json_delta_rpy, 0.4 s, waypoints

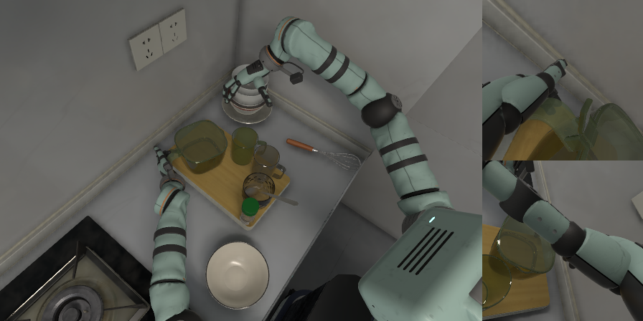R 680 -258 223, -1 0 -100, 70 71 0, 73, tips 103 4 28, 18 89 104, 3 90 105. L 775 -86 69, 22 -97 -11, -81 -24 54, 0, tips 54 -80 67, 19 -68 88, 4 -71 93. Camera 395 221 796, 26 -47 -85, -79 -60 9

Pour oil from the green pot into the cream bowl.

{"right": {"position": {"x": 0.0, "y": 0.1, "z": 0.0}, "rotation": {"roll": 0.1, "pitch": -0.1, "yaw": 0.1}, "thumb": {"thumb_x": 0.0, "thumb_y": 0.0, "thumb_z": -0.2}, "index": {"index_x": 0.1, "index_y": -0.3, "index_z": 0.1}, "middle": {"middle_x": 0.0, "middle_y": -0.1, "middle_z": 0.0}}, "left": {"position": {"x": -1.6, "y": -4.2, "z": -0.8}, "thumb": {"thumb_x": 0.5, "thumb_y": 0.1, "thumb_z": -0.3}, "index": {"index_x": -0.1, "index_y": 0.6, "index_z": -0.5}, "middle": {"middle_x": 0.0, "middle_y": 0.1, "middle_z": 0.0}}}
